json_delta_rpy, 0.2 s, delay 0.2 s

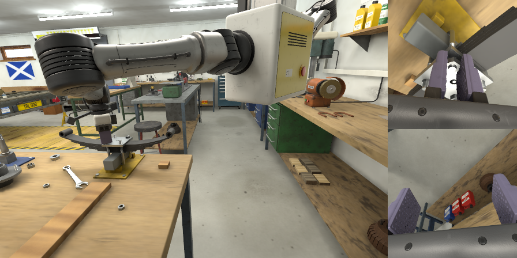R 275 -415 336, 0 0 -100, 0 -100 0, 94. L 398 474 131, 0 0 -100, 95 -30 0, 16. Base. Camera -347 710 383, 70 -65 -30, -69 -72 -4

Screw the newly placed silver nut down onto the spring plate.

{"left": {"position": {"x": -0.3, "y": 0.3, "z": -0.1}, "rotation": {"roll": 0.0, "pitch": 0.0, "yaw": -23.1}, "grip": 0.00}}
